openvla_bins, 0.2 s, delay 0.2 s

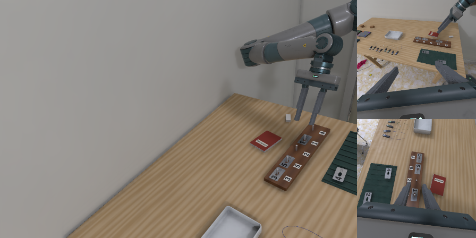R 446 1 944, -18 95 25, -70 -30 64, 40. L 696 70 585, -56 47 68, 33 -63 70, 128. Camera 1550, -18 -80 -57

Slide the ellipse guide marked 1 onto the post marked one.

128 127 127 128 128 128 79 128 128 128 128 128 128 255
